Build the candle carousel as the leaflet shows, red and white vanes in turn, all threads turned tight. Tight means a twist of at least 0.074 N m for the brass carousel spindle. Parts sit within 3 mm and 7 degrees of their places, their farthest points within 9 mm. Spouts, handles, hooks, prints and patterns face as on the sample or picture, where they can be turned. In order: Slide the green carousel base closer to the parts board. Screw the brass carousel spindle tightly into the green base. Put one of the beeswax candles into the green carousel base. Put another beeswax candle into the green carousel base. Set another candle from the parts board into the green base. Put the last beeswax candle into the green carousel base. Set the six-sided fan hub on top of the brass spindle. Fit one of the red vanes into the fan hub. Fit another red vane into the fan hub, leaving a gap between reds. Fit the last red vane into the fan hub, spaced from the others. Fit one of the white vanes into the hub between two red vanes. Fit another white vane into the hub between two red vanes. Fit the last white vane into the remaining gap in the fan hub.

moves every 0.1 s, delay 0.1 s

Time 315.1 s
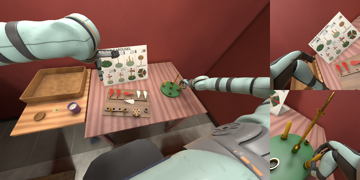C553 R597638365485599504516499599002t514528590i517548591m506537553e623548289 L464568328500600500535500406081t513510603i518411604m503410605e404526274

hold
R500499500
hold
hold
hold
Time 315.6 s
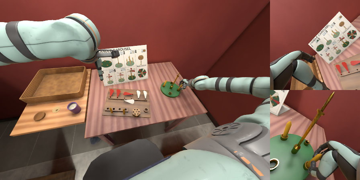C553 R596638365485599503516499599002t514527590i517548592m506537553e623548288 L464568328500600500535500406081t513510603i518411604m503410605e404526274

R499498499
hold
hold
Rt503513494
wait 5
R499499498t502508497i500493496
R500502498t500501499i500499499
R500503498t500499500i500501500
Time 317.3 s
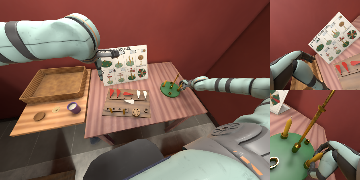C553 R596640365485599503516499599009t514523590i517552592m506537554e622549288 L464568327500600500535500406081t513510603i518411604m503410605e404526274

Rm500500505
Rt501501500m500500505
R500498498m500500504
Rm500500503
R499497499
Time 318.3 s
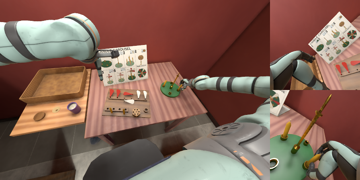C553 R596635365485599503516499599012t514522590i515556592m506537562e622545287 L464568327500600500535500406081t513510603i518411604m503410605e404526274

R497461500
R495452504500498500500
R491446506499496500500
R487445505499496501500
R482447502500496501500
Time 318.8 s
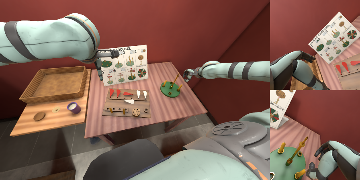C553 R593610367484599502512500599012t514522590i515556592m506537562e621528284 L464568327500600500535500406081t513510603i518411604m503410605e404526274

R476449500500495500500
R470452497500495500500
R464458493500496501500
R459465489500496501500
R454472486500496500500
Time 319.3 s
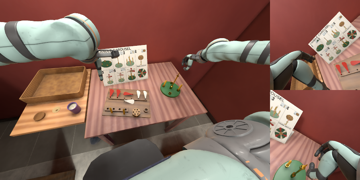C553 R576586365484599501503499600012t514522590i515556592m506537562e619520281 L464568327500600500535500406081t513510603i518411604m503410605e404526274

R451480483500495500500
R450488481500495501500
R449494480500496501500
R449500478499496501500
R449504477500495500500
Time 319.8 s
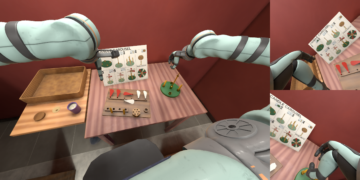C553 R548581355484599500495500600012t514522590i515556592m506537562e619531290 L464568327500600500535500406081t513510603i518411604m503410605e404526274

R450508477500495500500e484535536
R451511477500496500500e478533537
R451513476500496501500e472536537
R452516476500495501500e467535535
R453518476500495500500
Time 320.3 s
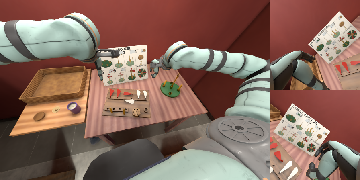C553 R522588342484599498487499599012t514522590i515556592m506537562e606550309 L464568327500600500535500406081t513510603i518411604m503410605e404526274

R454519476500496500500
R455521476499496500500
R456523476500495500500
R456524476500495501500
R457525477500496501500
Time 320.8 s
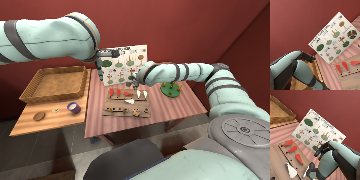C553 R497601330484599497479500598012t514522590i515556592m506537562e583566322 L464568327500600500535500406081t513510603i518411604m503410605e405526274

R458526477500496501500
R459528477500495500500
R461530477500495500500
R465531479500496501500
R471529483500496501500
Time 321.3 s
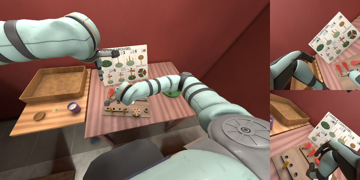C553 R476618318484599496471500596012t514522590i515556592m506537562e560581322 L464568327500600500535500406081t513510603i518411604m503410605e405526274

R478524487500496501500
R487519492500496501500
R494513496500496500500
R498506498
hold
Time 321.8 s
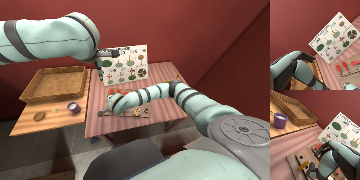C553 R468627314485599494464500593012t514522590i515556592m506537562e554587319 L464568327500600500535500406081t513510603i518411604m503410605e405526274

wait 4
R501499500
hold
R501499499
hold
hold
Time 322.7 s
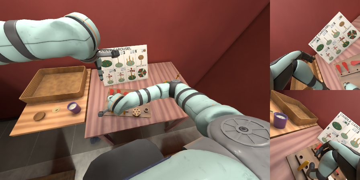C553 R469628315484599494464500593012t514522590i515556592m506537562e555587319 L464568327500600500535500406081t513510603i518411604m503410605e405526274

R499503499
R498508498
R498512498
R498514498500500501500
R498513498
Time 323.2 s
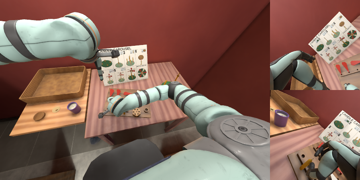C553 R468633314484599494464500593012t514522590i515556592m506537562e555590318 L464568327500600500535500406081t513510603i518411604m503410605e405526274

R499511498
R499507498
R499504499
R500502499
R500500499
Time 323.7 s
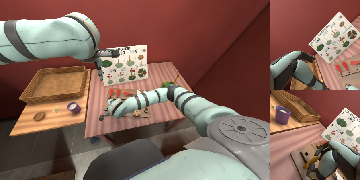C553 R467637314484598494464500593012t514522590i515556592m506537562e555592316 L464568327500600500535500406081t513510603i518411604m503410605e405526274

hold
Rt500503500i500497500
Rt500505500i500495500
Ri500495500
Ri500495500
Rt500502500i500495500
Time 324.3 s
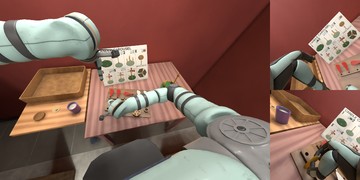C553 R467637314483598494464500593005t514526590i515551592m506537562e554592316 L464568327500600500535500406081t513510603i518411604m503410605e405526274

Ri501495500
Rt500498499i500499499
Rt500501498i500498498m500500499
Rt501504497i501496497m500500497
Rt501505498
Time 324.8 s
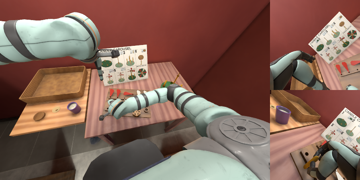C553 R467637314483598494464500593003t514526589i515548591m506537561e555592316 L464568327500600500535500406081t513510603i518411604m503410605e405526274

Rt501506498i501495498m500500497
Rm500500497
Ri501494498
Rm500500497
hold
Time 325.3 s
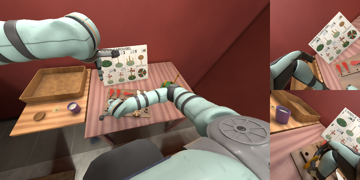C553 R467637314483598494464500593003t515527590i516548592m506537556e554592316 L464568327500600500535500406081t513510603i518411604m503410605e405526274

R500497499
R500491499m500500498
R502483500500501500500e499491505
R510477503500505500500
R520475506500509500500m500501499
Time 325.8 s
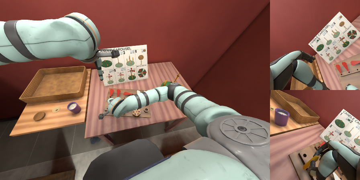C553 R469631315483598495467500595003t515527590i516548592m506537554e555589318 L464568327500600500535500406081t513510603i518411604m503410605e405526274

R533478510501511500500
R543482514501512500500
R548486516501512499500e541487501
R550489517501511499500e543484499
R550492517500511499500e544484495
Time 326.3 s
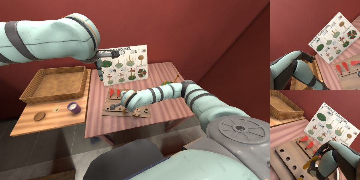C553 R491623323482598500488498599003t515527590i516548592m506538553e574584318 L464568327500600500535500406081t513510603i518411604m503410605e404526274

R549494517500512500500e544483492
R549494517501512500500e543480489
R550495517501512499500e541478487
R549496517501512499500
R549497516501512499500
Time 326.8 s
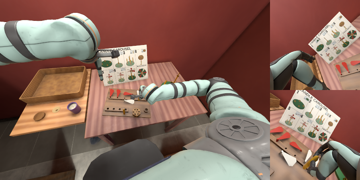C553 R518620333482598504510498599003t515527590i516548592m506538553e598573311 L464568327500600500535500406081t513510603i518411604m503410605e404526274

R549498517501512499500
R549498517501511499500
R549499517501511499500
R548500517501512499500
R548501516500512499500
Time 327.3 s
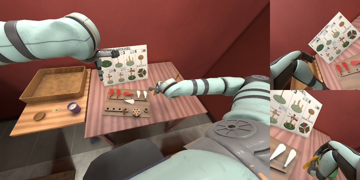C553 R545621343485598509531496595003t515527590i516548592m506538553e614558300 L464568327500600500535500406081t513510603i518411604m503410605e404526274

R548503516500511500500
R548505516501511500500e511476485
R547507516501512499500e506482490
R541509514501512499500
R533510511501511499500
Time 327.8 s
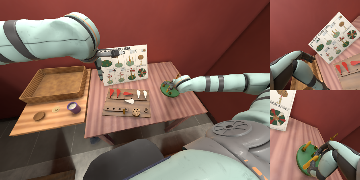C553 R571625353487598513551496586003t515527590i516548592m506538553e620546292 L464568327500600500535500406081t513510603i518411604m503410605e404526274

R522513507501511499500
R511512503501511499500
R504506500501507499500
hold
R499498499
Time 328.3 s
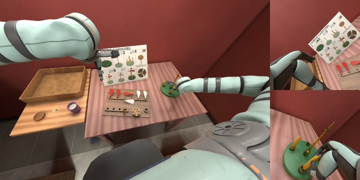C553 R578630355490598515563494577003t515527590i516548592m506538553e620550293 L464568327500600500535500406081t513510603i518411604m503410605e404526274

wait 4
R499498499
hold
hold
R499500499499500499500t501507498i501492496
R499503499t502511496i502489493
R499504499t502512495
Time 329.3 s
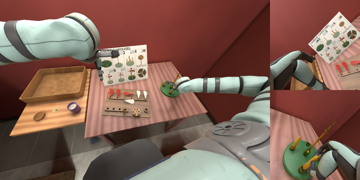C553 R577631355491599515563494578003t515527590i515548592m506538553e619551294 L464568327500600500535500406081t513510603i518411604m503410605e404526274

R500504498t502513494i503488492
R500504498t501513494
R500505499
R500506499
R500507499
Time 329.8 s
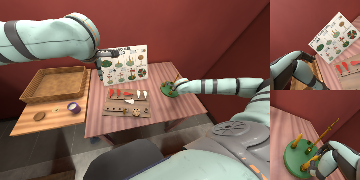C553 R578634355491599515563494578003t516527590i515548592m506538553e619554294 L464568327500600500535500406081t513510603i518411604m503410605e404526274

R499507499
R499506499
hold
R500502499
hold
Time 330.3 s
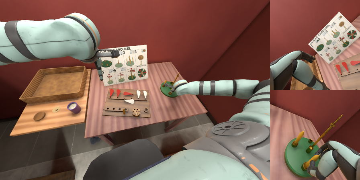C553 R577636355491599515563494578003t516527590i515547591m506538553e619556294 L464568328500600500535500406081t513510603i518411604m503410605e404526274

hold
R500498499
hold
hold
hold
R499499499t500511495i502490494
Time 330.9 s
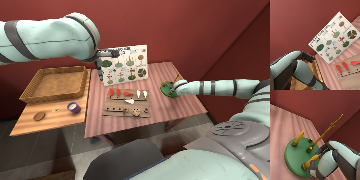C553 R577636355491599514563494578003t516527591i515547591m506538553e619555294 L464568327500600500535500406081t513510603i518411604m503410605e404526274

R499500499t500505498i501495498
Rt500499500i499500500
R500501499i499501500
Rt500498500i499502500
Rt500497500i500503500
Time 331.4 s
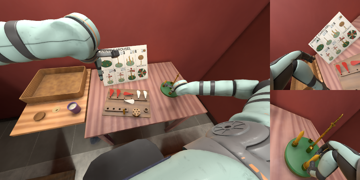C553 R578637355491599514563494578005t516526590i515549591m506538553e619556294 L464568327500600500535500406081t513510603i518411604m503410605e404526274

Rt500495501i500505500
Rt499494500i499507500m500499504
Rt499498500m500498506
Rt499501500m500499506
Rm499500505
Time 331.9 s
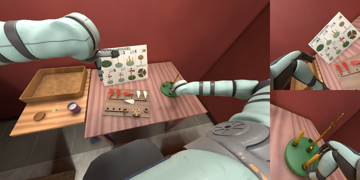C553 R577637355491599514563494578013t515521591i514556591m506536558e619556294 L464568327500600500535500406081t513510603i518411604m503410605e404526274

Rm499500504
R499497499
hold
R500496499
R500492498
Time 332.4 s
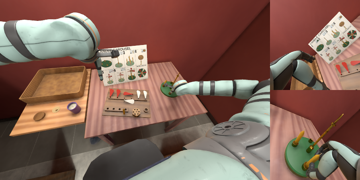C553 R577636355491599514563494578012t515522591i514557592m505536562e619555294 L464568327500600500535500406081t513510603i518411604m503410605e404526274

R499486498
R498477498
R495471497
R488473494500496500500
R479479490500491500500
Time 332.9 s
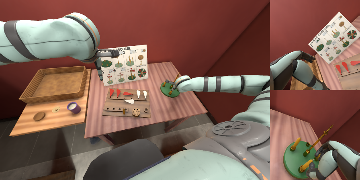C553 R575625354491599514561494579012t515522591i514557592m505536562e620548293 L464568327500600500535500406081t513510603i518411604m503410605e404526274

R473485487499486500500
R471489486499483500500
R470492486500482501500
R469494485500482501500
R469495485499482501500
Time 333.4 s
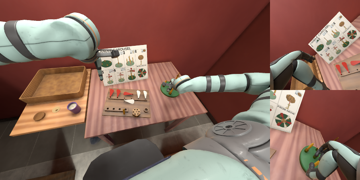C553 R559620347487599510534495594012t515522591i514557592m505536562e619547293 L464568327500600500535500406081t513510603i518411604m503410605e404526274

R469496486499482501500
R469497486499482500500
R469498485499482500500
R470498485500482501500
R470498485500482501500e493507509
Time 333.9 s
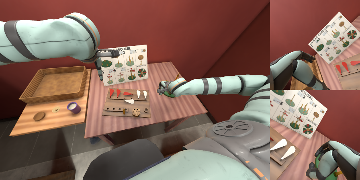C553 R543619339484599504501496600012t515522591i514557592m505536562e618552296 L464568327500600500535500406081t513510603i518411604m503410605e404526274

R469499485499482501500e492510510
R469499486499482500500e492514510
R469499486499482500500e490514511
R469500485499482501500e488513512
R469500485500483501500
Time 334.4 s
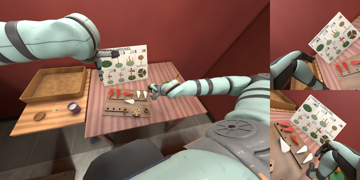C553 R526620332484599497467498594012t515522591i514557592m505536562e613558302 L464568327500600500535500406081t513510603i518411604m503410605e404526274

R469501485499483500500
R470501486499482500500
R470501486499482500500
R469501485500482500500
R469503485500482500500
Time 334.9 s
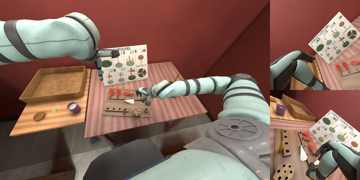C553 R509621324487599491438499578012t515522591i514557592m505536562e604566309 L464568327500600500535500406081t513510603i518411604m503410605e404526274

R469503485499482500500
R470504485499482500500
R470505485499482500500
R471506485500483500500
R476507488500485500500
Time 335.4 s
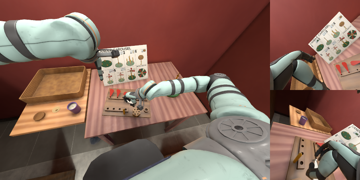C553 R493625316491599486415500553012t515522591i514557592m505536562e590572316 L464568327500600500535500406081t513510603i518411604m503410605e404526274

R483507491500487500500
R491505494500491500500
hold
hold
hold
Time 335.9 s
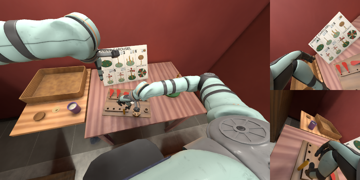C553 R489627313493599485409500541012t515522591i514557592m505536562e586574318 L464568327500600500535500406081t513510603i518411604m503410605e404526274

hold
R499504498
R499509497
R499512497
R499513497
R499513497
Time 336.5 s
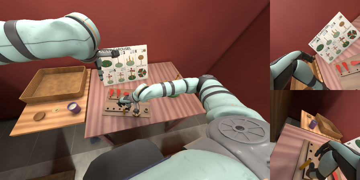C553 R488632313493599484409500541012t515522591i514557592m505536562e585578317 L464568327500600500535500406081t513510603i518411604m503410605e404526274

R499511497
R499508497
R499505498
hold
hold
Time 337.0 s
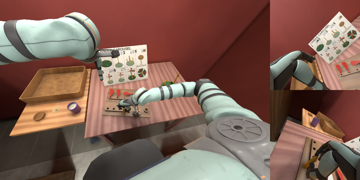C553 R488637312493599485409500541012t515522591i514557592m505536562e585581316 L464568327500600500535500406081t513510603i518411604m503410605e404526274

Rt500503499i500497500
Rt500505499i501495500
hold
Rt500503500i501495500
Ri500495500
Rt500501500i500495500
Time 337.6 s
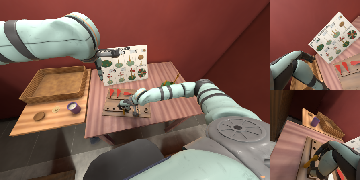C553 R488637312493599485409500541004t515527590i515550592m505536562e585581316 L464568327500600500535500406081t513510603i518411604m503410605e404526274

Ri500497500
Rt500500499i500498499
Rt501503498i501497497m500500498
Rt501505497i501495496m501500497
Ri501496497
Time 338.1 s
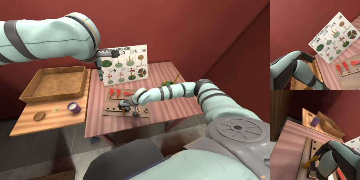C553 R488637312493599485409500541002t515527589i515548591m505536560e585581316 L464568327500600500535500406081t513510603i518411604m503410605e404526274

Rt500506498i501494498m500500497
Rm500500497
hold
Rm500500497
R500498499
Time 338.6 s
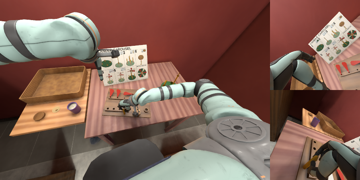C553 R488637312493599485409500541002t514527590i516548592m505536556e585581316 L464568327500600500535500406081t513510603i518411604m503410605e404526274

R500491499
R501483500500501500500m500501498e501487505
R506478507500503501500
R512476517500506501500
R521478528499508500500
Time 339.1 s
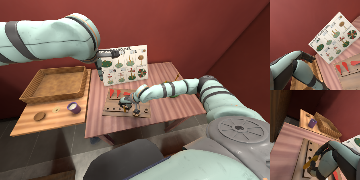C553 R490629316491598485411499545003t514527590i516548592m505537553e588574317 L464568327500600500535500406081t513510603i518411604m503410605e405526274

R528482537500508500500
R532486541500508500500
R533488542500508500500
R534491541500508500500
R534493541501508500500
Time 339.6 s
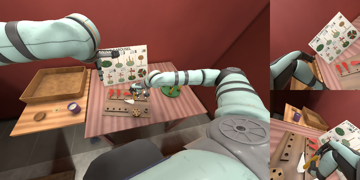C553 R507623338489598485419499558003t514527590i516548592m505537553e600560313 L464568327500600500535500406081t513510603i518411604m503410605e404526274

R534493541501508500500
R535494540500508500500
R536496539500508500500
R537496538501508500500
R538497537501508500500
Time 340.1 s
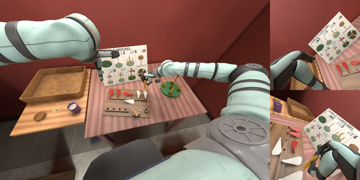C553 R529620363486598488430499571003t514527590i516548592m505537553e606554309 L464568327500600500535500406081t513510603i518411604m503410605e404526274

R539498537501508500500
R539499535501508500500
R541500534500508499500
R542501532500508499500
R544502529501508500500
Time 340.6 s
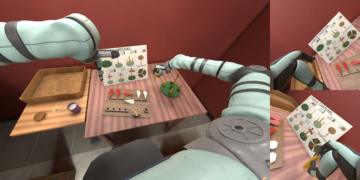C553 R549621381484598489440499580003t514527590i516548592m505537553e607556308 L464568327500600500535500406081t513510603i518411604m503410605e404526274

R546503525501508500500
R548506520501508500500
R549509511501508499500
R549511502501508499500e506505494
R542510492501508500500
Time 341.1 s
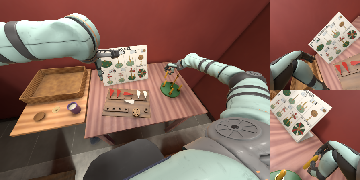C553 R576626390482598493452498588002t514527590i516548592m505537553e609560305 L464568327500600500535500406081t513510603i518411604m503410605e404526273

R533509484500508500500
R522507483500508500500
R513505485500508500500
R506502490
hold
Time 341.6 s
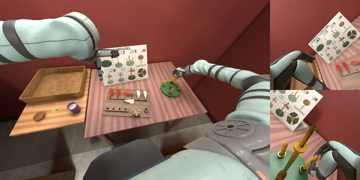C553 R587630384481598496464497593002t514527590i516548592m505537553e615557299 L464568327500600500535500406081t513510603i518411604m503410605e404526274

hold
hold
R498500499502500499500t502507497i501493496m500501499
R498502500504501499500t502511495i502490494m500501500
R499503499t502512495i502489494
